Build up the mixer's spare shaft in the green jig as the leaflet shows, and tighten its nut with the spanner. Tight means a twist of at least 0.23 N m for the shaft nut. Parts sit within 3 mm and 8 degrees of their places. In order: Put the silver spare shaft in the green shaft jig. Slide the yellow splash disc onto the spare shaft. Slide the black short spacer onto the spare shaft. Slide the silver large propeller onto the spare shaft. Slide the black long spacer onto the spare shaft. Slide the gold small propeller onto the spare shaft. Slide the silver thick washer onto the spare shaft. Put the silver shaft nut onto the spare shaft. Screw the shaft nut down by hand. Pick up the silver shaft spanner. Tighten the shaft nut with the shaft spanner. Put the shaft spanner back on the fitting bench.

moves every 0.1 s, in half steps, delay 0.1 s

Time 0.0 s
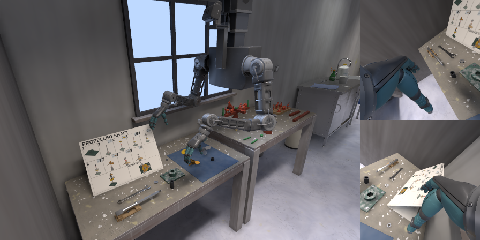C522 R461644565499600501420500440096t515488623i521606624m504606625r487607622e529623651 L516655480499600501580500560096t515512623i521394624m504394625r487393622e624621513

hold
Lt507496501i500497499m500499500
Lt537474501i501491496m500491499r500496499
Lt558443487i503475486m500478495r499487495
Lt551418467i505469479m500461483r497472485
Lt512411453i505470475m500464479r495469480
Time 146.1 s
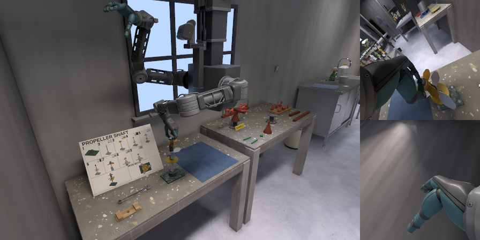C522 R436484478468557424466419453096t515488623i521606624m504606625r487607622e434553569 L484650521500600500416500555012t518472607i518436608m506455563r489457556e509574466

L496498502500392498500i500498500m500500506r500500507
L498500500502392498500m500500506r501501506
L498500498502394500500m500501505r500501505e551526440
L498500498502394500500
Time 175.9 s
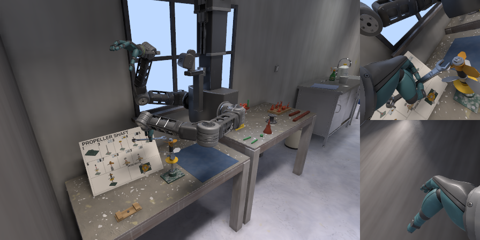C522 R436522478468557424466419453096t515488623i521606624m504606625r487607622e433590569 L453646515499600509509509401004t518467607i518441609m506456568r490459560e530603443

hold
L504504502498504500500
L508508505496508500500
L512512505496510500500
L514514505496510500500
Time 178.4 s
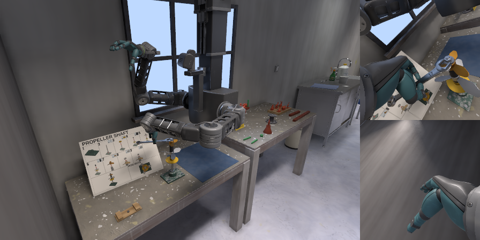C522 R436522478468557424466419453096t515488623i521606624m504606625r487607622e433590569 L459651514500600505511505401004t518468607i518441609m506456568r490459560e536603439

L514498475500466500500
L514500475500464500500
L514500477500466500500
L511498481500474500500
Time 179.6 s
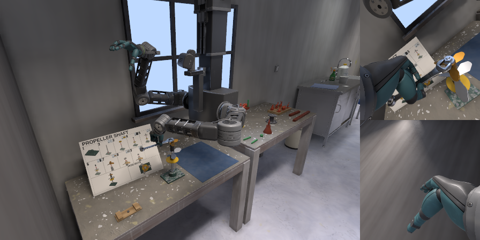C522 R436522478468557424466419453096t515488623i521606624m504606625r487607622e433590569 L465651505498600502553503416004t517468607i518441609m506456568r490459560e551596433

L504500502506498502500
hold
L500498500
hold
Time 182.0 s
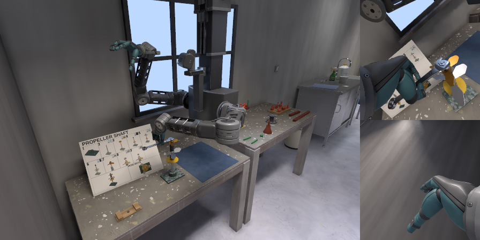C522 R436522478468557424466419453096t515488623i521606624m504606625r487607622e433590569 L466651510498600503542503409004t518468607i518441609m506456568r490459560e545597435

L484500531498538500500
L488500531496536500500m500500501r500501501
L490500531496536500500
L496500530498536500500
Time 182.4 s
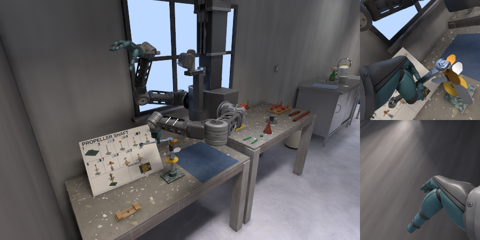C522 R436522478468557424466419453096t515488623i521606624m504606625r487607622e433590569 L463651517500600501515501401004t518468607i518441609m506457568r490459560e534600440

L500500530500536500500
L502500528500536502500
L506500529500536500500
L508500527500536500500
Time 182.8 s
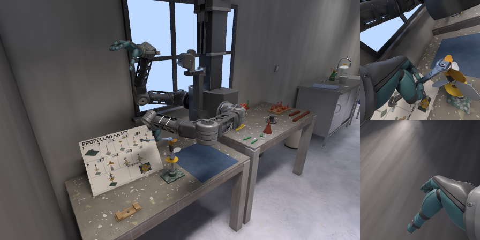C522 R436522478468557424466419453096t515488623i521606624m504606625r487607622e433590569 L463651523500600501484501401004t518468607i518441609m506457568r490459561e526602446

L508500527500536500500
L510500525498536500500
L512500525498536500500
L514500525500536500500
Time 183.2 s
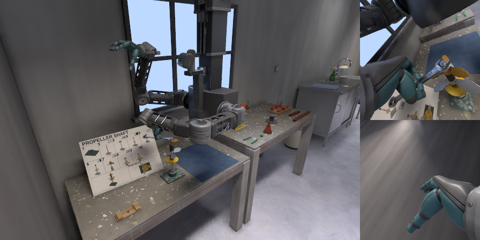C522 R436522478468557424466419453096t515488623i521606624m504606625r487607622e433590569 L464651528500600500461500408004t518468607i518441609m506457568r490459561e520603452

L516500523500536500500
L518500521500536500500
L521500520500536500500
L523500518500536500500
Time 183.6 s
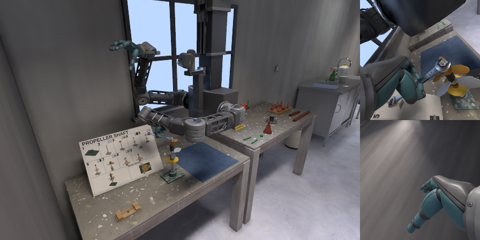C522 R436522478468557424466419453096t515488623i521606624m504606625r487607622e433590569 L467651533500600501438501422004t517468607i518441609m506457568r490459561e515604458

L523500518500536500500
L525500516498536500500
L525500516498536502500
L527500514500536502500
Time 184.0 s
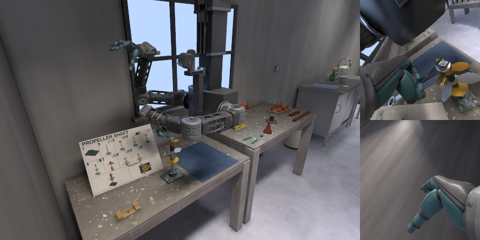C522 R436522478468557424466419453096t515488623i521606624m504606625r487607622e433590569 L472651536501600500419501441004t517468607i518441609m506457568r490459561e511604463

L527500512500536500500
L527500510500536500500
L529500508500536500500
L532500506498536500500
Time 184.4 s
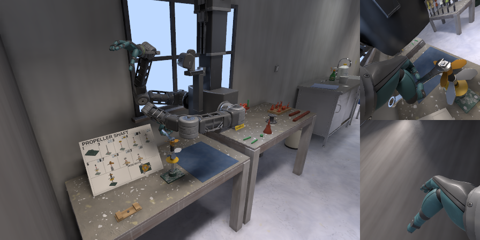C522 R436522478468557424466419453096t515488623i521606624m504606625r487607622e433590569 L477651539500600500406500465004t517468607i518441609m506457568r490459561e509604467

L532502504498536500500
L530502502500538500500e495480512
L530500500500536500500e497468510
L528500498500532500500e497478508
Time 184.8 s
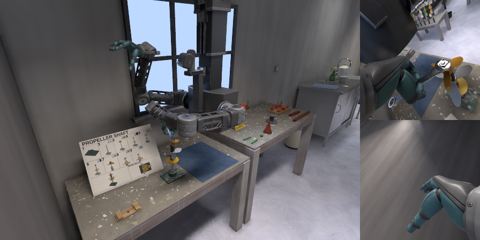C522 R436522478468557424466419453096t515488623i521606624m504606625r487607622e434590569 L482651540500600500400500492004t518468607i518441609m506457568r490459561e507600470

L524500498500526500500e498490506
L516500497498514500500
L510500497
hold
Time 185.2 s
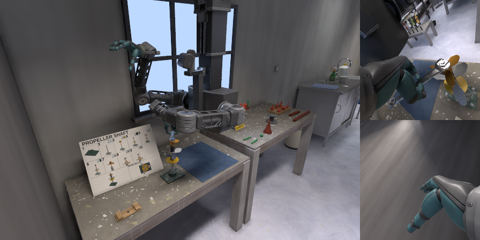C522 R436522478468557424466419453096t515488623i521606624m504606625r487607622e433590569 L486651540500600500400500508005t518468607i518441609m506457568r490459561e507599471

hold
L496502498500492498500
L484502501500484498500
L474500502500476498500
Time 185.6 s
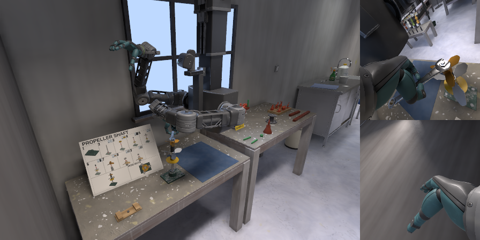C522 R436522478468557424466419453096t515488623i521606624m504606625r487607622e433590569 L485651540501600500400501504004t518468607i518441609m506457568r490459561e507599471

L472500504500474500500
L487500507500490500500
L503500510500508500500
L499500512500502502500
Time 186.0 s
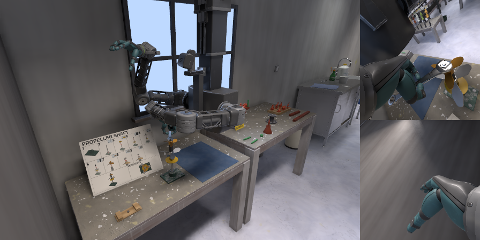C522 R436522478468557424466419453096t515488623i521606624m504606625r487607622e433590569 L481651541502600500400502494004t517468607i518441609m506457568r490459561e506599472

L489500509500490502500
L493498508500496500500
L503500508502510500500
L499500510502502500500
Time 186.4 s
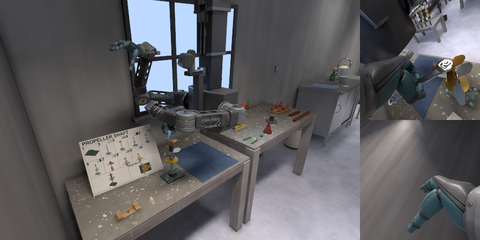C522 R436522478468557424466419453096t515488623i521606624m504606625r487607622e433590569 L480651543501600500400501494004t517468607i518441609m506457568r490459561e505599474

L489500507500490500500
L493498508500496500500
L503498510500508500500
L501500512500504500500
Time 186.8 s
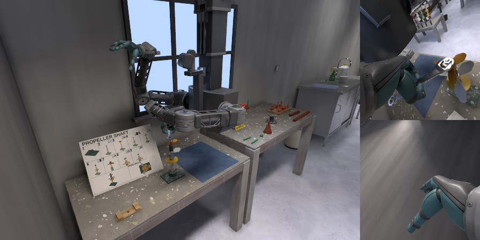C522 R436522478468557424466419453096t515488623i521606624m504606625r487607622e433590569 L480651545501600500400501493004t517468607i518441609m506457568r490459561e504599476

L493500510500496500500
L491500509
L495498510500500500500
L499498508
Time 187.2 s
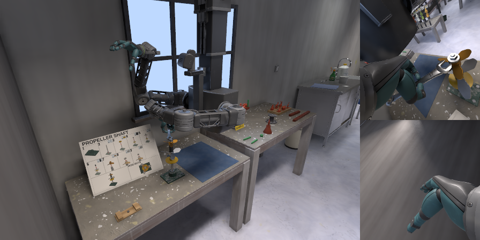C522 R436522478468557424466419453096t515488623i521606624m504606625r487607622e433590569 L479651547502600500400502493004t517468607i518441609m506457568r490459561e503600478

hold
hold
hold
hold
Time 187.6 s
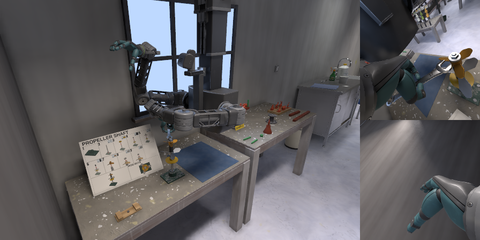C522 R436522478468557424466419453096t515488623i521606624m504606625r487607622e433590569 L479651548502600500400502493004t517468607i518441609m506457568r490459561e503600478

L496490506
L489480509500496500500
L475470490500484500500
L461464463500472500500
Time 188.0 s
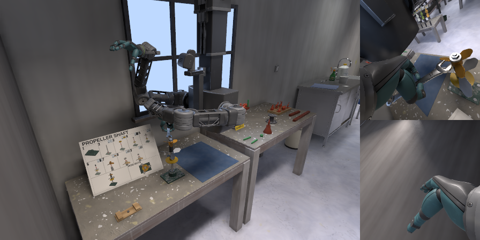C522 R436522478468557424466419453096t515488623i521606624m504606625r487607622e433590569 L477648549502600500400502490004t517468607i518441609m506457568r490459561e503598479

L454464443500466498500
L454466437500464498500
L457468435500462500500
L457470435500462500500
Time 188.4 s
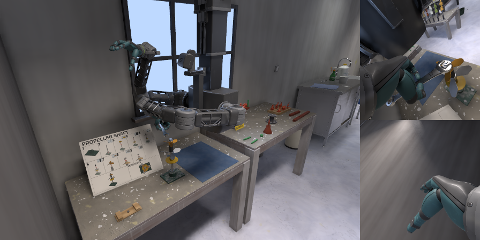C522 R436522478468557424466419453096t515488623i521606624m504606625r487607622e433590569 L467641537502600501406502465004t517468607i518441609m506457568r490459561e507595471

L457474435500462500500
L458478439500464500500
L460488443500464498500
L462500445500462498500
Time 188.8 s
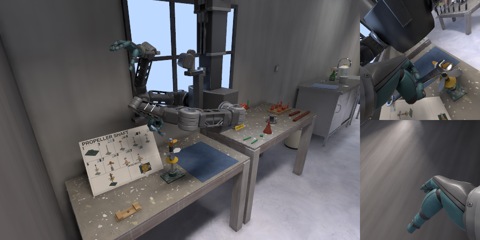C522 R436522478468557424466419453096t515488623i521606624m504606625r487607622e433590569 L458635523502600501420503441004t517468607i518441609m506457568r490459561e511594465

L466514449500462500500
L469526454500462500500
L471542458502464500500
L473554462502464500500
